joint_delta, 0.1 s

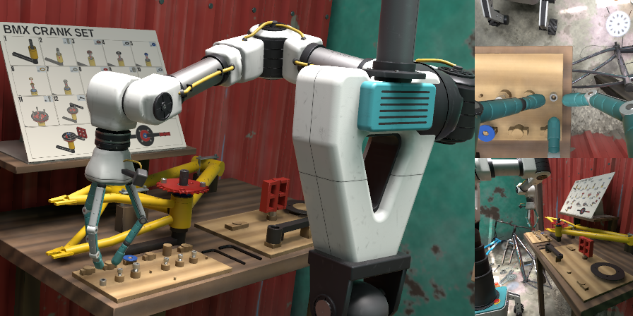R joints 101 -6 -102 107 93 -76 43, 390 223 58, 0 0 -100, 37 93 0, 24, tips 0 -18 199, 16 9 199, -16 9 199. Torso joints 308. Base. Camera -675 800 531, 76 -61 -22, -60 -79 11

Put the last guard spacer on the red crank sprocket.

R484498482498480512504501t500500500i500500500m500500500 B500500500
